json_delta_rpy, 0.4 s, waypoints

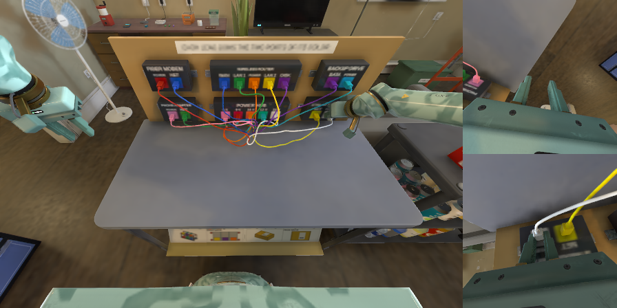R 674 -394 77, 68 0 -74, -1 100 -1, 16. L 460 399 183, 20 7 -98, -34 94 0, 34. Base. Head 0 51. Camera 153 0 477, 63 0 -78, 0 -100 0

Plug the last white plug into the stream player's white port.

{"right": {"position": {"x": -2.5, "y": -0.2, "z": -0.6}, "rotation": {"roll": 0.0, "pitch": 0.4, "yaw": 0.6}, "grip": 0.00}, "left": {"position": {"x": 0.7, "y": 0.1, "z": 0.0}}, "head": {"pan": 0.1, "tilt": 0.0}}
